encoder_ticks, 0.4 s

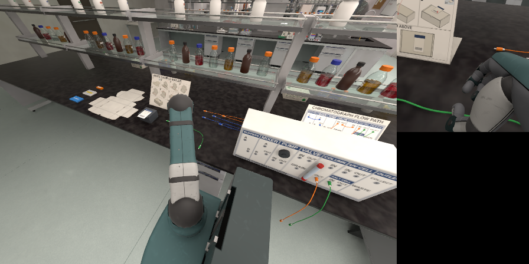R joints 60 52 93 -16 51, 435 -588 876, 59 -9 -80, -16 -99 0, 11, tips 18 28 107, 17 66 108, 7 43 74. Torso joints 642. Base. Head -66 46. Camera -28 99 1595, 29 -64 -72, -91 -41 0
2736,2642,3109,1868,2632,11,18,28,107,17,66,108,7,43,74,642,0,0,2048,1299,2568

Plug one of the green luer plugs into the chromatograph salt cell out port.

2663,2716,2962,1941,2632,12,18,28,107,17,66,107,7,43,74,642,0,0,2048,1301,2568
